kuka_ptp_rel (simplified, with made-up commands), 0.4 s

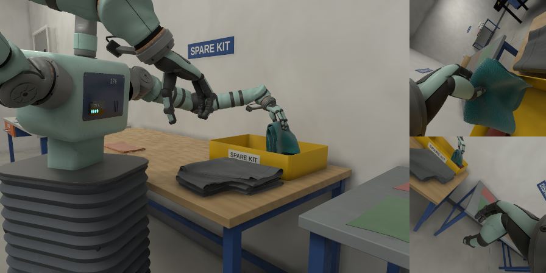R joints -32 130 39 108 154 -41 -23, 464 -251 302, 6 7 -100, 64 76 9, 47, tips 13 10 105, 18 69 105, 4 69 105. L joints 40 66 -5 55 135 -87 -52, 569 497 188, 35 -15 -93, -55 77 -33, 2, tips 17 -38 103, 16 -57 105, 2 -48 110. Torso joints 251. Base. Camera 663 -744 349, -32 93 -16, 95 32 0

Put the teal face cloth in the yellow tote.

R: GRIP(46.7)
L: PTP_REL {A1 1.74, A2 -5.68, A3 0.92, A4 -5.16, A5 -1.94, A6 2.80, A7 -7.26}
L: GRIP(0.0)
